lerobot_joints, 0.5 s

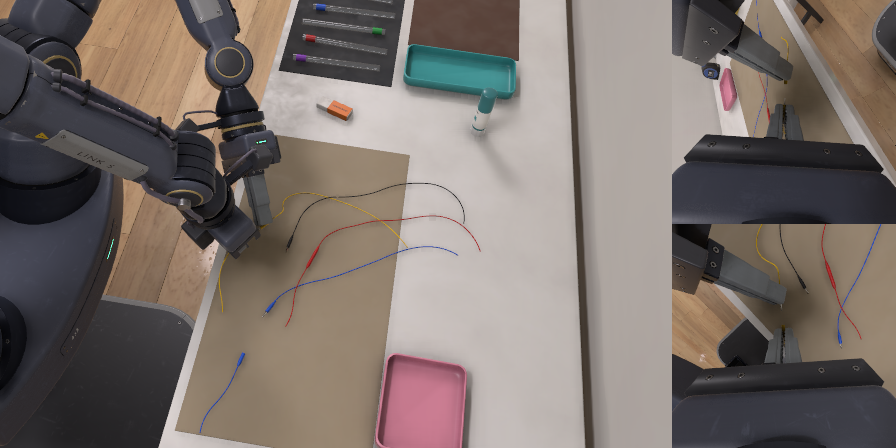R joints -71 51 -38 111 35 30 138, 365 85 44, 14 19 -97, 81 -59 0, 4. L joints 66 44 54 131 -3 10 18, 392 137 40, 35 -71 -62, -52 40 -75, 4. Torso joints 464. Camera 551 -404 885, -5 54 -84, 99 16 4
{"right_j1.pos": -71.2, "right_j2.pos": 51.2, "right_j3.pos": -37.9, "right_j4.pos": 111.2, "right_j5.pos": 35.1, "right_j6.pos": 29.6, "right_j7.pos": 138.3, "right_grip.pos": 3, "left_j1.pos": 65.8, "left_j2.pos": 44.1, "left_j3.pos": 53.9, "left_j4.pos": 130.8, "left_j5.pos": -3.3, "left_j6.pos": 10.1, "left_j7.pos": 18.1, "left_grip.pos": 3, "t1.pos": 464.0}

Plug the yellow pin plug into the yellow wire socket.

{"right_j1.pos": -71.2, "right_j2.pos": 52.4, "right_j3.pos": -37.9, "right_j4.pos": 109.4, "right_j5.pos": 35.7, "right_j6.pos": 30.0, "right_j7.pos": 139.6, "right_grip.pos": 0, "left_j1.pos": 65.8, "left_j2.pos": 44.1, "left_j3.pos": 53.9, "left_j4.pos": 130.8, "left_j5.pos": -3.3, "left_j6.pos": 10.1, "left_j7.pos": 18.2, "left_grip.pos": 0, "t1.pos": 464.0}
